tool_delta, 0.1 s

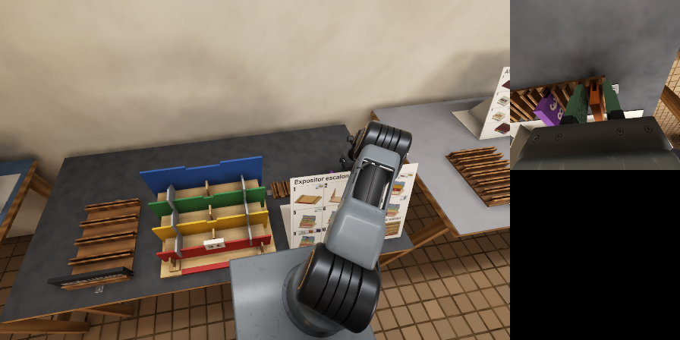R 403 804 572, 0 100 0, 99 0 16, 27. Base. Camera 848, 0 81 58, 100 0 0

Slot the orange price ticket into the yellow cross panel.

R500500500500500500473 B500500500
